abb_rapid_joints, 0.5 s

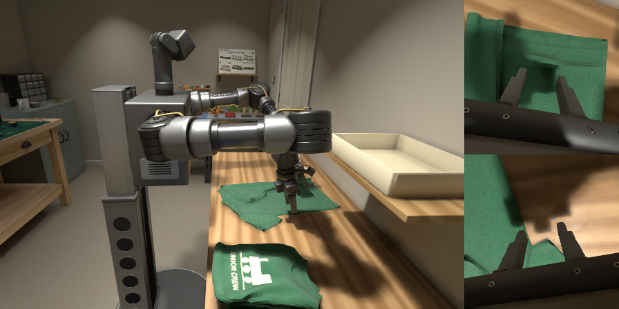R joints 99 23 -108 117 -71 -13 1, 502 -141 71, 25 6 -97, 4 -100 -5, 46. L joints 100 4 -119 91 -60 -23 -2, 631 59 62, 54 1 -84, 1 -100 0, 45. Torso joints 680. Base. Camera 180 -932 566, 11 93 -34, 99 -11 2
T_ROB_R: MoveAbsJ [99.5,22.8,-107.9,117.0,-70.9,-13.1,1.0], vmax, fine, tool0;
T_ROB_R: g_MoveTo 45.7;
T_ROB_L: MoveAbsJ [100.2,4.0,-119.0,91.1,-60.2,-22.9,-2.4], vmax, fine, tool0;
T_ROB_L: g_MoveTo 44.7;
Set_torso [680.3];
Set_base [0.0,0.0,0.0];

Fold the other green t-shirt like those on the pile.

T_ROB_R: MoveAbsJ [99.1,27.3,-108.3,126.2,-71.5,-8.0,3.5], vmax, fine, tool0;
T_ROB_L: MoveAbsJ [95.6,-5.5,-121.7,75.6,-53.1,-26.9,-10.0], vmax, fine, tool0;
Set_torso [679.4];
